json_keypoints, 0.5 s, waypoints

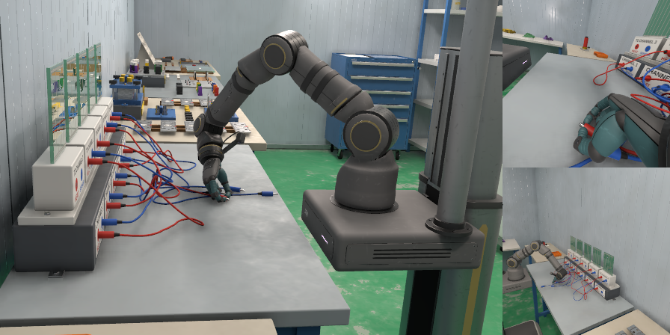R 348 -150 0, -46 29 -84, 54 84 0, 2, tips 15 28 90, 15 49 91, 6 38 53. Base. Camera 500 1141 439, -15 -95 -26, -99 15 5
{"arm": {"points": [403.2, -185.4, 100.6, 342.3, -159.4, 0.0, 354.3, -140.8, -0.1], "thumb": [14.8, 28.4, 89.5], "index": [15.3, 48.5, 91.1], "middle": [5.7, 37.8, 52.7]}, "base": [0.0, 0.0, 0.000]}

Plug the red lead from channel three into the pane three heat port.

{"arm": {"points": [406.5, -153.1, 100.2, 346.2, -126.2, -0.5, 357.0, -109.4, -0.5], "thumb": [15.1, 30.9, 88.6], "index": [15.8, 45.6, 89.7], "middle": [5.7, 38.2, 52.1]}}
